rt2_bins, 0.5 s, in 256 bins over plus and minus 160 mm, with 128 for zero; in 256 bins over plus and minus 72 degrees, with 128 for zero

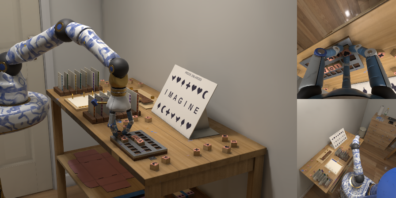R 349 -509 41, -3 0 -100, 85 53 -3, 20, tips 0 -18 146, 14 8 145, -17 10 146. Base. Camera -290 -1939 679, 45 84 -31, 88 -48 0

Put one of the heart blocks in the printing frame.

0 128 128 124 128 128 128 247 128 128 128 127 127 128 129 127 128 128 128 128
